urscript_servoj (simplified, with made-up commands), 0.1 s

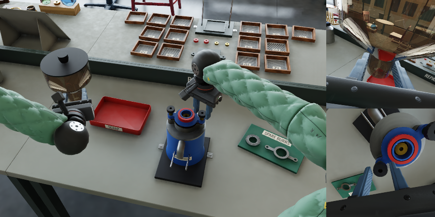R joints 121 38 -118 96 -67 80 71, 818 -200 245, -1 0 -100, 37 93 0, 37. L joints 133 36 -121 137 -138 109 -58, 668 180 371, 86 48 -16, 49 -87 0, 47. Torso joints 506. Base. Camera 103 -318 1016, 65 24 -72, 31 -95 -4
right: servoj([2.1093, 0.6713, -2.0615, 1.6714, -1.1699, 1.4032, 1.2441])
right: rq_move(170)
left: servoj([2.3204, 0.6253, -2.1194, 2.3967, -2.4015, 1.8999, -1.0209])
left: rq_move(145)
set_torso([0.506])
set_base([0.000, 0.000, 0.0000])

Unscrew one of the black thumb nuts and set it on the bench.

right: servoj([2.1538, 0.6520, -2.1276, 1.6724, -1.1312, 1.3627, 1.7311])
left: servoj([2.3217, 0.6253, -2.1190, 2.3968, -2.4017, 1.9001, -1.0218])
left: rq_move(168)
set_base([0.000, 0.000, -0.0005])
